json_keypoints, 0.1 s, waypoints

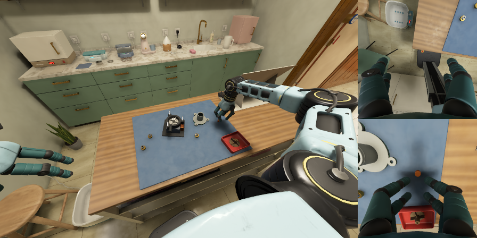R 444 -512 67, 0 1 -100, -18 -98 -1, 26, tips 19 -21 131, 19 21 131, -19 21 131, -19 -21 131. L 352 212 296, 0 0 -100, 0 -100 0, 112, tips 19 66 131, 19 -66 131, -19 -66 131, -19 66 131. Base. Head -28 47. Camera 123 -39 585, 60 -33 -73, -47 -88 0
{"right": {"points": [444.4, -512.7, 186.7, 448.5, -489.2, 66.9, 440.2, -534.1, 66.5], "thumb": [18.8, -20.9, 131.0], "index": [18.6, 20.9, 131.2], "middle": [-18.6, 20.6, 130.9], "ring": [-18.6, -20.8, 131.1]}, "left": {"points": [352.6, 211.8, 415.8, 352.4, 146.0, 295.8, 352.3, 277.7, 295.8], "thumb": [18.6, 66.1, 131.0], "index": [18.6, -66.1, 131.1], "middle": [-18.6, -66.1, 131.1], "ring": [-18.6, 66.1, 131.0]}, "base": [0.0, 0.0, 0.000], "head": [-0.494, 0.812]}

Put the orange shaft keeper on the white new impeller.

{"right": {"points": [441.9, -515.0, 177.5, 446.6, -492.4, 57.6, 438.4, -536.4, 57.3], "thumb": [18.8, -21.0, 131.0], "index": [18.6, 20.6, 131.1], "middle": [-18.6, 20.4, 130.7], "ring": [-18.6, -20.3, 131.0]}, "left": {"points": [352.2, 212.4, 415.8, 352.1, 146.5, 295.8, 352.0, 278.2, 295.8]}, "base": [-0.3, -0.4, 0.000], "head": [-0.491, 0.812]}
